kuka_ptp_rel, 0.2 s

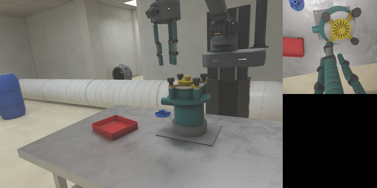R joints -9 29 24 88 -23 81 102, 569 -99 1053, 0 1 -100, -58 81 1, 42. Torso joints 776. Camera 1204 192 1104, -81 -54 -23, -54 84 -9

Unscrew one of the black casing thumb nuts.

PTP_REL {A1 -3.42, A2 4.20, A3 1.05, A4 -0.67, A5 -0.12, A6 -0.42, A7 21.94}
